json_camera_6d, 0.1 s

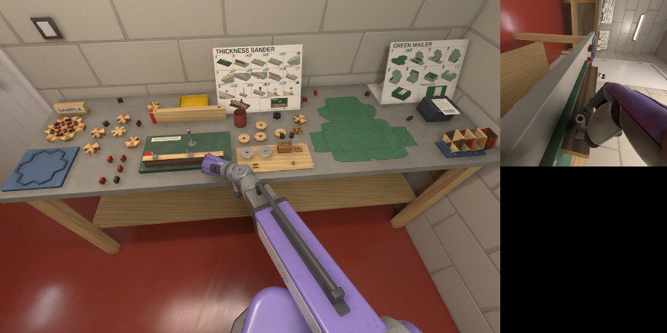R -154 -14 934, -13 -30 95, -99 -3 -14, 2, tips 14 30 122, 16 61 122, 7 33 76, -8 29 69, -17 31 61. Base. Camera 780, 0 -60 -80
{"arm": {"position": [-0.154, -0.014, 0.934], "rotation": [-0.070, 0.955, 0.289, -0.989, -0.029, -0.144], "gripper": 0.002, "thumb": [0.014, 0.030, 0.122], "index": [0.016, 0.061, 0.122], "middle": [0.007, 0.033, 0.076], "ring": [-0.008, 0.029, 0.069], "little": [-0.017, 0.031, 0.061]}, "base": [0.000, 0.000, 0.000]}

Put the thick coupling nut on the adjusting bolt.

{"arm": {"position": [-0.154, -0.014, 0.934], "rotation": [-0.070, 0.955, 0.289, -0.989, -0.029, -0.144], "gripper": 0.003, "thumb": [0.014, 0.029, 0.122], "index": [0.016, 0.062, 0.123], "middle": [0.007, 0.033, 0.076], "ring": [-0.009, 0.029, 0.069], "little": [-0.016, 0.031, 0.061]}, "base": [0.000, 0.000, 0.000]}
